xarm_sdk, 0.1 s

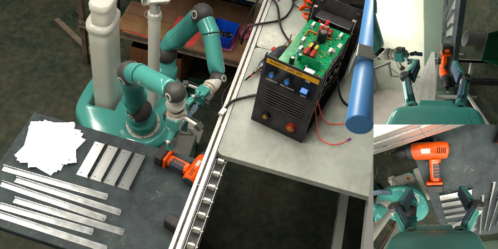R 299 -471 847, 8 -2 -100, -25 -97 0, 96. L 278 -242 765, -33 -94 0, 0 0 -100, 72. Camera 581 -1707 2342, -13 66 -74, 96 27 6
right.set_servo_cartesian([299.4, -470.9, 846.6, 180.0, -4.9, -14.3])
right.set_gripper_position(850)
left.set_servo_cartesian([278.1, -242.5, 764.8, -90.1, 0.0, 160.6])
left.set_gripper_position(638)

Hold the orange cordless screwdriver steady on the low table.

right.set_servo_cartesian([298.7, -471.2, 827.6, 180.0, -4.9, -14.4])
left.set_servo_cartesian([277.1, -241.9, 745.7, -90.1, 0.0, 160.6])
